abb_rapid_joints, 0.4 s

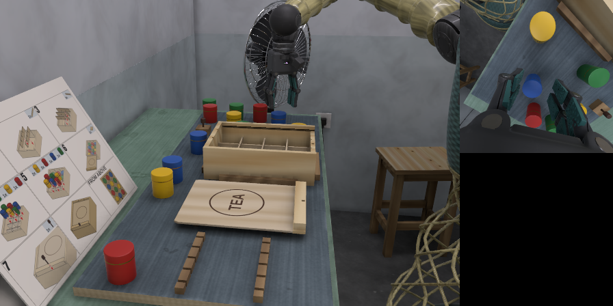R joints 155 74 22 133 -82 -78 -46, 508 -393 119, 0 -1 -100, 100 7 0, 57. Torso joints 595. Base. Camera 857 827 469, -14 -91 -38, -99 16 -1
MoveAbsJ [154.5,74.1,22.4,132.7,-82.4,-77.6,-45.5], vmax, fine, tool0;
g_MoveTo 57.1;
Set_torso [595.5];
Set_base [0.0,0.0,0.0];

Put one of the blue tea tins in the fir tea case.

MoveAbsJ [150.6,74.5,22.4,133.1,-85.9,-75.2,-44.5], vmax, fine, tool0;
Set_torso [597.4];
